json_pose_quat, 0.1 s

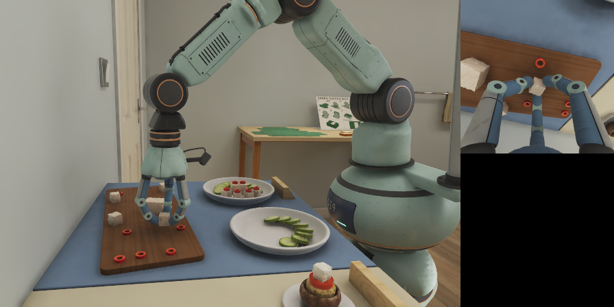R 543 148 46, 1 0 -100, 15 99 0, 22, tips 0 -17 146, 16 10 146, -18 10 146. Base. Camera 525 780 309, -17 -96 -20, -98 17 3
{"arm": {"position": [0.543, 0.148, 0.046], "rotation": [0.004, 0.078, 0.997, 0.002], "gripper": 0.022, "thumb": [0.000, -0.017, 0.146], "index": [0.016, 0.010, 0.146], "middle": [-0.018, 0.010, 0.146]}, "base": [0.000, 0.000, 0.000]}

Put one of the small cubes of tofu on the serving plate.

{"arm": {"position": [0.522, 0.156, 0.066], "rotation": [0.003, 0.095, 0.995, 0.002], "gripper": 0.018, "thumb": [0.000, -0.017, 0.145], "index": [0.015, 0.009, 0.145], "middle": [-0.016, 0.009, 0.146]}}
